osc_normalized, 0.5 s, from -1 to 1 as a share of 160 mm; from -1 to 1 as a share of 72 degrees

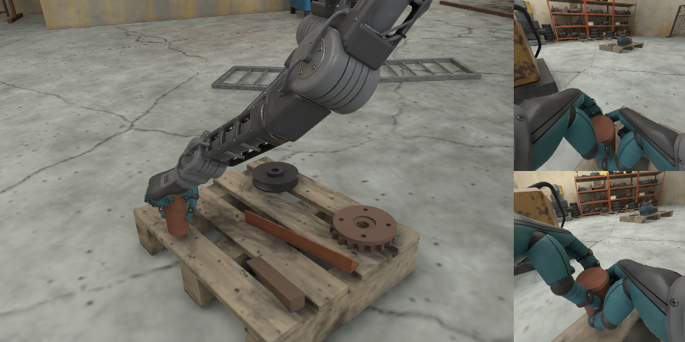R 509 -80 190, 25 59 -77, 92 -39 1, 45, tips 13 16 124, 23 75 125, 5 77 125, -10 42 56. L 514 -77 237, -3 -50 -86, -100 7 0, 44, tips 14 -13 125, 24 -71 125, 5 -72 126, -10 -42 56. Base. Camera 397 814 780, -9 -87 -48, -99 13 -4

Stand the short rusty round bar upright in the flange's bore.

[-0.190, 0.020, 0.322, 0.003, 0.020, -0.003, 0.37, 0.000, 0.000, 0.000, 0.000, 0.000, 0.000, 0.000, 0.000, 0.000, 0.000, 0.000, 0.000, -0.176, 0.030, 0.304, 0.002, 0.016, 0.004, 0.39, 0.000, 0.000, 0.000, 0.000, 0.000, 0.000, 0.000, 0.000, 0.000, 0.000, 0.000, 0.000, 0.000, 0.000, 0.000]
